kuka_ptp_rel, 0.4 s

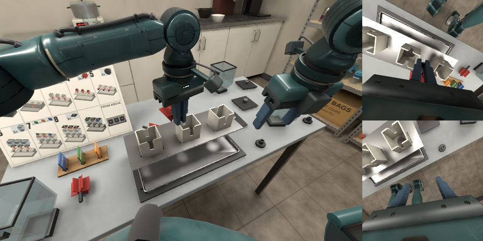R joints 110 75 -83 133 103 -100 60, 334 -276 242, 19 0 -98, 1 -100 0, 68. L joints 100 3 -84 84 100 -98 -72, 414 -67 213, -1 0 -100, -44 90 1, 8. Torso joints 308. Base. Camera 112 -15 483, 73 -13 -67, -18 -98 0

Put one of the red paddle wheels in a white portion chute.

L: PTP_REL {A1 -0.89, A2 -7.35, A3 -0.07, A4 -7.32, A5 -1.51, A6 -0.13, A7 -9.36}
L: GRIP(0.0)
